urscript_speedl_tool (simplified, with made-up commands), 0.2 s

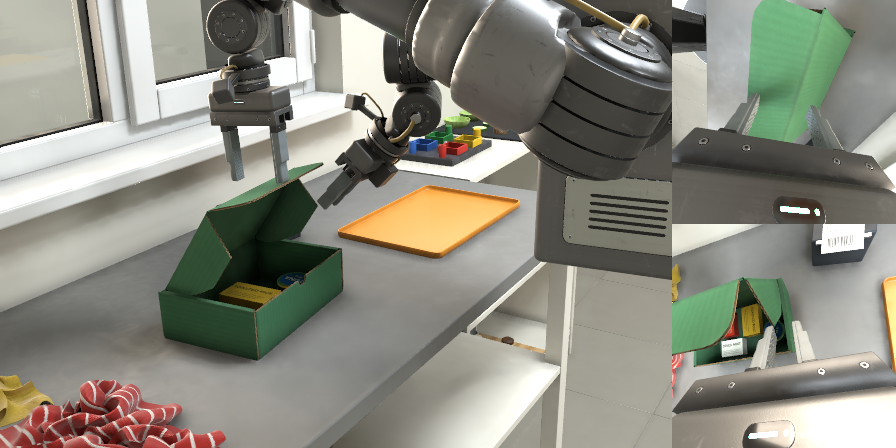R -23 391 1212, -64 73 23, 45 12 89, 24. L -123 314 1106, 6 100 -3, -88 7 48, 66. Base. Camera 547, -1 34 94, 100 4 0

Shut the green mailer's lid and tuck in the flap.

right: speedl(in_tool([-0.013, 0.050, -0.001, 0.63, -0.16, 0.00]), a=5)
right: rq_move(174)
left: speedl(in_tool([0.000, 0.000, 0.000, 0.00, 0.00, 0.00]), a=5)
left: rq_move(102)
set_base([0.000, 0.000, 0.00])
